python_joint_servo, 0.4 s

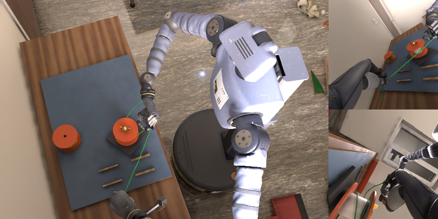R joints 35 44 -69 111 -47 21 10, 440 31 923, 70 70 -18, -70 71 4, 0, tips 17 41 106, 20 50 108, 6 45 63, -10 43 56, -22 42 51. L joints 49 72 -48 96 115 -50 -46, 549 317 1011, 19 -25 -95, -58 76 -31, 0, tips 16 -44 125, 24 -51 126, 7 -48 126, -10 -43 56, -22 -42 51. Torso joints 713. Base. Camera 429 506 2355, -7 -36 -93, -99 15 1
right.servo_j([0.613, 0.767, -1.207, 1.929, -0.812, 0.364, 0.181])
right.gripper.move(0.000)
right.move_thumb(0.017, 0.041, 0.106)
right.move_index(0.020, 0.050, 0.108)
right.move_middle(0.006, 0.045, 0.063)
right.move_ring(-0.010, 0.043, 0.056)
right.move_little(-0.022, 0.042, 0.051)
left.servo_j([0.854, 1.261, -0.834, 1.674, 2.013, -0.874, -0.811])
left.gripper.move(0.000)
left.move_thumb(0.016, -0.044, 0.125)
left.move_index(0.024, -0.051, 0.126)
left.move_middle(0.007, -0.048, 0.126)
left.move_ring(-0.010, -0.043, 0.056)
left.move_little(-0.022, -0.042, 0.051)
torso.move(0.713)
base.move(0.000, 0.000, 0.000)

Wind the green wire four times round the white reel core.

right.servo_j([0.610, 0.768, -1.203, 1.928, -0.810, 0.371, 0.176])
right.move_thumb(0.020, 0.060, 0.093)
right.move_index(0.023, 0.032, 0.093)
right.move_middle(0.006, 0.045, 0.064)
right.move_ring(-0.011, 0.042, 0.056)
left.servo_j([0.971, 1.046, -0.847, 1.469, 1.954, -1.027, -0.874])
left.move_thumb(0.018, -0.069, 0.115)
left.move_index(0.020, -0.038, 0.121)
left.move_middle(0.004, -0.036, 0.119)
left.move_little(-0.021, -0.041, 0.051)
